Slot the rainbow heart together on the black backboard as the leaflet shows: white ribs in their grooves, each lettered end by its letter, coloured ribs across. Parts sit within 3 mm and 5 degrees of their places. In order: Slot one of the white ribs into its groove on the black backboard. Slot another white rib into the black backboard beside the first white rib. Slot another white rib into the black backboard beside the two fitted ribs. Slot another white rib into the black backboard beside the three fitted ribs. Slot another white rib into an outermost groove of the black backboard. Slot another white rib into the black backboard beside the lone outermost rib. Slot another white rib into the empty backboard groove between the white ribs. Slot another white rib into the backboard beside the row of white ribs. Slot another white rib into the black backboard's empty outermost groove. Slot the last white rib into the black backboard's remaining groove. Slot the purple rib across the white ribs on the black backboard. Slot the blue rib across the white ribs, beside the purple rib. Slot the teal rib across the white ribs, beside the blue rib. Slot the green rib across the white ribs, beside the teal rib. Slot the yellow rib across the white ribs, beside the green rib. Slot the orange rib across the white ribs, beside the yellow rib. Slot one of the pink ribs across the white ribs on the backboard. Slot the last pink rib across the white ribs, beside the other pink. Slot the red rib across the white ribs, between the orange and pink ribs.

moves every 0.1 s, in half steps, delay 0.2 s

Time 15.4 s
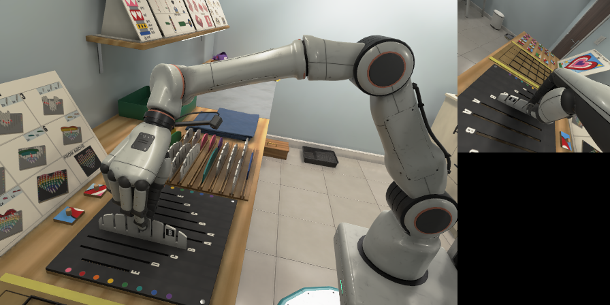C528 R469602362496600492473491404000t522557677i523578678m509564589r485561579l469559572e576517389

Rt499500500i500499500l500500501
Rt500499500i500501500l500500501
Rt501498500i501501500l501500500
Rt501498500i500502500l501500500
Rt501498500i500503500
Rt500498500
Rt499497500i499501500m500500503r500499502l500499502
Rm500500506r500497509l501496505
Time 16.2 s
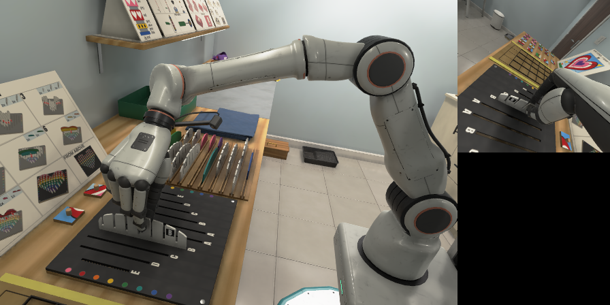C528 R469602362496600492473491404000t522554677i524580678m509564589r485561579l469560573e576517389

Ri499500500m500499506r500499507l501498504
R501496502m500498510r500499504l501498507
Rm500500506r500500503
R504494502m500502505l501499506
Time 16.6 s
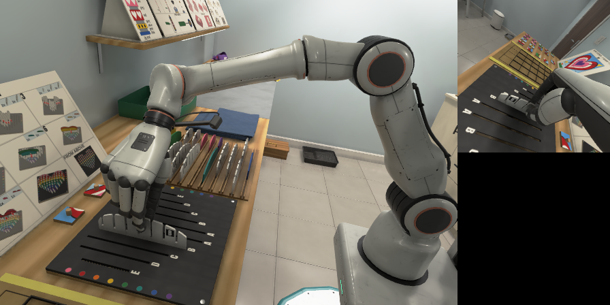C528 R469602362496600492473491404000t522551677i523581678m509564594r485558585l469557576e576517389

R503494500m500500503r500500503l501500503
R503490500m500500503r500500503l501500502
R503486500r500500503
R501484502m500499502
